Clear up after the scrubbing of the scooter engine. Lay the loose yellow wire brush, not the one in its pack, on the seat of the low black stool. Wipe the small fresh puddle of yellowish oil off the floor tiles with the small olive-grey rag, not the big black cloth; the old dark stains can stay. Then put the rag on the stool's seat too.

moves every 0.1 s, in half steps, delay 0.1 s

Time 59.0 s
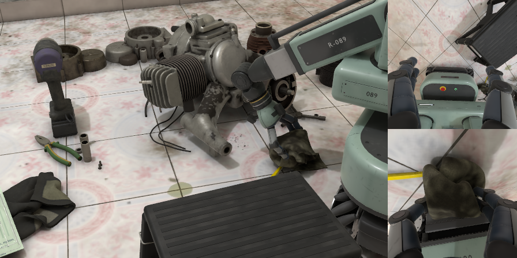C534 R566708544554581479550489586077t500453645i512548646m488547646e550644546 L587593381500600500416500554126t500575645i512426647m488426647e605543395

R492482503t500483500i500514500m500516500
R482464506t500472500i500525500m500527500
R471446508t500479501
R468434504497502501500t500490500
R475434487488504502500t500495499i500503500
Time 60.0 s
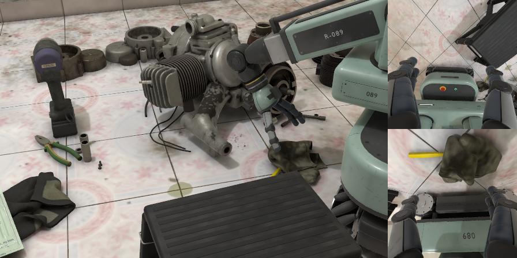C534 R562692535551578464554504584126t500425645i512574646m488574646e550633545 L587593381500600500416500554126t500575645i512426647m488426647e605543395

R520488437474508505500
R518490447480506502500
R512492466486504503500
hold
hold
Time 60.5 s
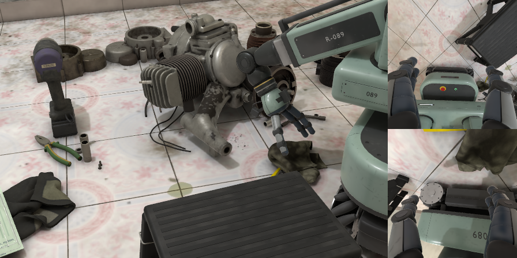C534 R565690525547574451557517580126t500425645i512574646m488574646e555633543 L587593381500600500416500554126t500575645i512426647m488426647e605543395

R501498498
hold
hold
hold
hold
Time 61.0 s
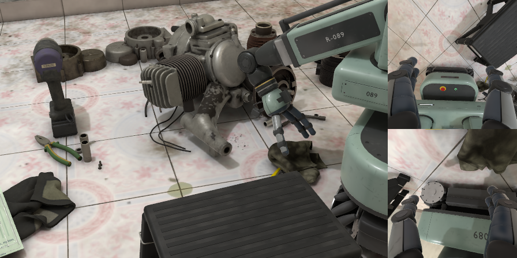C534 R565690525547573451557517580126t500425645i512574646m488574646e555633543 L587593381500600500416500554126t500575645i512426647m488426647e605543395

R500500500
hold
hold
hold
R503498499496494505500
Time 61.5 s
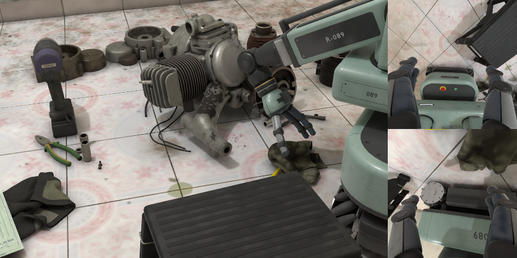C534 R565691525547573451557517580126t500425645i512574646m488574646e555633543 L587593381500600500416500554126t500575645i512426647m488426647e605543395

R503500499492486510500
R503502499487478516500
R501504498483470521500
R503502499480466522500
R504500500478464521500
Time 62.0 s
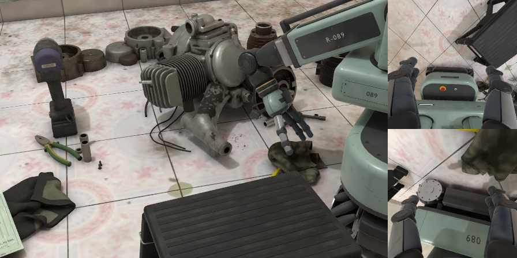C534 R566691524546574451545528585126t500425645i512574646m488574646e556633543 L587593381500600500416500554126t500575645i512426647m488426647e605543395

R512496498477462519500
R518492499474462515500
R522488500473460513500
R523486501471460512500
R523488503474460511500
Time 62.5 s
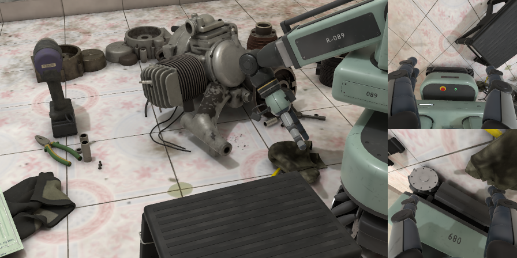C534 R569690524551571452513549586126t500425645i512574646m488574646e556634542 L587593381500600500416500554126t500575645i512426647m488426647e605543395

R524490504474460511500
R526492506474460511500
R525492508471460512500
R524494510474460511500
R523496512473460513500
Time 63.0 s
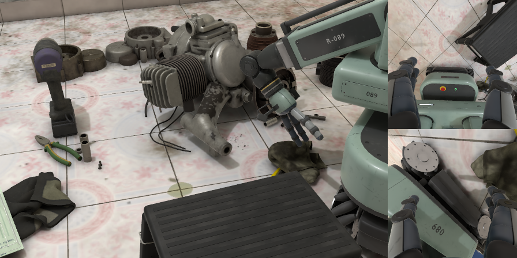C534 R574688526559566454485565575126t500425645i512574646m488574646e556635542 L587593381500600500416500554126t500575645i512426647m488426647e605543395

R523498514474458511500
R520500515474458511500
R517504518474460511500
R516506519474460511500
R514508519476464512500
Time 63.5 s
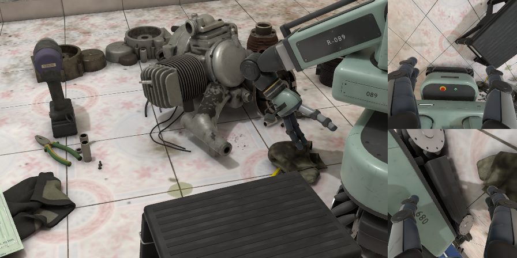C534 R578689529566564460461575554126t500425645i512574646m488574646e556637542 L587593381500600500416500554126t500575645i512426647m488426647e605543395

R512510518478466511500
R505520515484474507500
R498530514490482504500
R488532514
R478530517
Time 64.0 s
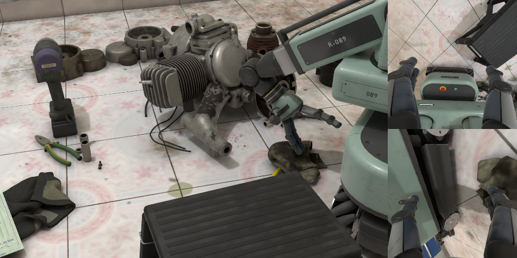C534 R579694532569563464449577537126t500425645i512574646m488574646e555641543 L587593381500600500416500554126t500575645i512426647m488426647e605543395

R472526521
R469526522
R469524522
R470524520
R470524520
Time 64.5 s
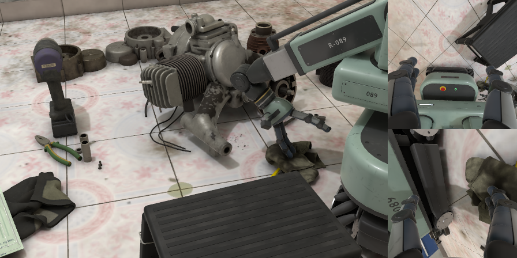C534 R573699537569563465449578537126t500425645i512574646m488573647e548646547 L587593381500600500416500554126t500575645i512426647m488426647e605543395

R470524520
R471522518
R473520519m500504498
R473516517503498499500i500505498m500508497
R476514516i500509497m500512496
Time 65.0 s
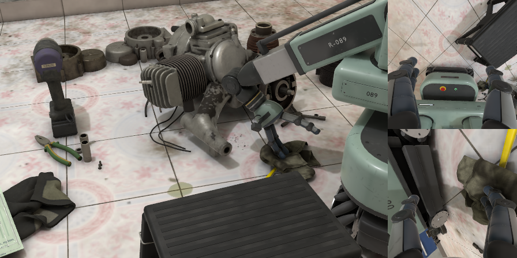C534 R568703540569563465449577537123t500425645i512566649m488564649e544650550 L587593381500600500416500554126t500575645i512426647m488426647e605543395

R477510514i500512496m500516495
R480510511i500515495m500519494
R486508507i500518494m500521493
R494510504i500520493m500523491
Ri500521491m500525489
